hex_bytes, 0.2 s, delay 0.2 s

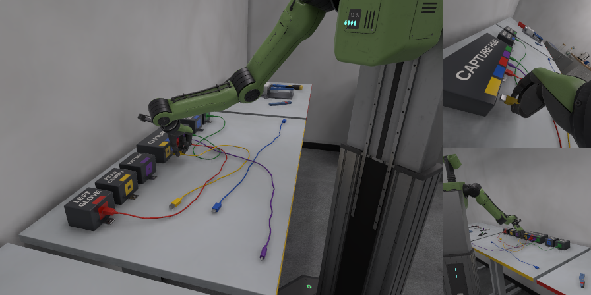R -155 476 1020, -2 100 8, 48 -6 88, 9, tips 14 34 124, 24 59 125, 6 57 124, -10 42 56. Base. Camera 517, 0 41 91, 100 1 0

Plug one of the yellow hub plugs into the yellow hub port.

8297F780A803800816FFF800800800800800800800800800800800800800800800
